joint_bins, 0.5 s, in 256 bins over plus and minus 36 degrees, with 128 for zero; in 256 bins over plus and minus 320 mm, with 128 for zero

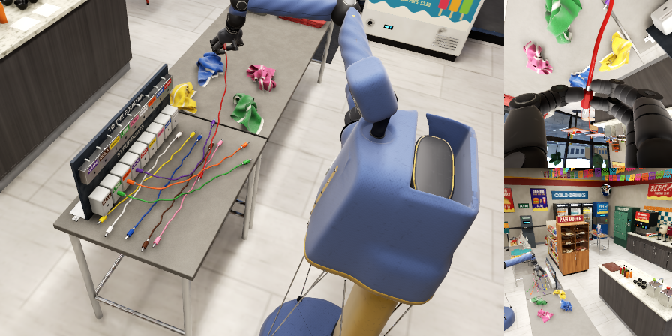R joints 126 69 -121 96 -85 -17 75, 773 -739 387, 31 -39 -87, 79 62 0, 8, tips 0 -17 157, 15 13 159, -15 14 160. Torso joints 762. Base. Camera 150 1082 1547, 16 -69 -71, -95 -30 8

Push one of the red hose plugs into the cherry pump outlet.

186 123 101 148 128 130 109 0 128 128 128 128 128 128 128 128 128 129 128 128 128
